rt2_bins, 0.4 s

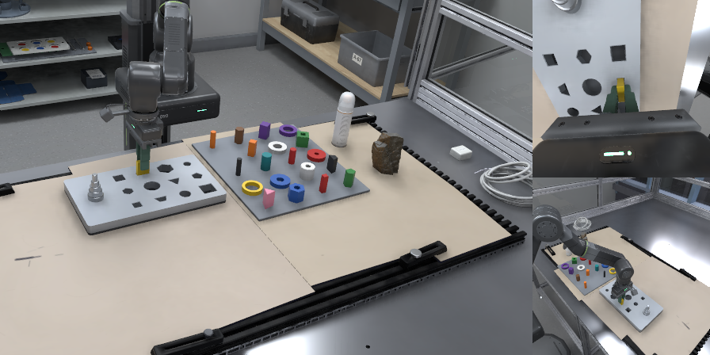R 555 -284 889, 0 -1 -100, -100 -1 0, 11. Base. Camera 1816 -758 1732, -70 47 -54, 49 86 10

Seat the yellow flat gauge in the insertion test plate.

0 128 128 119 128 128 128 255 128 128 128
